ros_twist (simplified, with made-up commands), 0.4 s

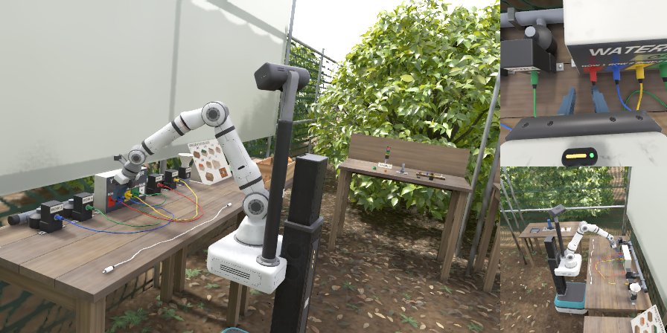R 641 191 95, 44 4 -90, 9 -100 0, 31. Base. Camera -535 1355 620, 42 -88 -21, -89 -45 11

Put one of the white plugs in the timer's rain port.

twist: {linear: {x: -0.185, y: 0.180, z: 0.028}, angular: {x: -0.01, y: 0.02, z: 0.68}}
gripper: {position: 0.031}
cmd_vel: {linear: {x: 0.000, y: 0.000}, angular: {z: 0.000}}
